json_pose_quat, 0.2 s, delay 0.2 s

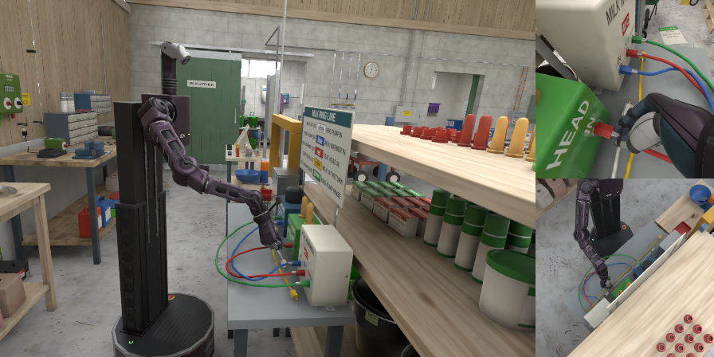R 632 -256 910, 43 53 -73, 25 -85 -47, 3, tips 9 26 105, 19 40 105, 5 43 107, -8 34 53, -18 33 47. Base. Camera 796 -1327 1431, -20 95 -24, 97 22 6
{"arm": {"position": [0.632, -0.256, 0.910], "rotation": [0.270, -0.928, -0.064, -0.249], "gripper": 0.003, "thumb": [0.009, 0.026, 0.105], "index": [0.019, 0.040, 0.105], "middle": [0.005, 0.043, 0.107], "ring": [-0.008, 0.034, 0.053], "little": [-0.018, 0.033, 0.047]}, "base": [0.000, 0.000, 0.000]}

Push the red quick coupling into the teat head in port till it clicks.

{"arm": {"position": [0.633, -0.254, 0.909], "rotation": [0.271, -0.927, -0.064, -0.250], "gripper": 0.025, "thumb": [0.013, 0.019, 0.105], "index": [0.020, 0.060, 0.106], "middle": [0.005, 0.060, 0.105], "ring": [-0.008, 0.034, 0.055], "little": [-0.018, 0.033, 0.050]}}
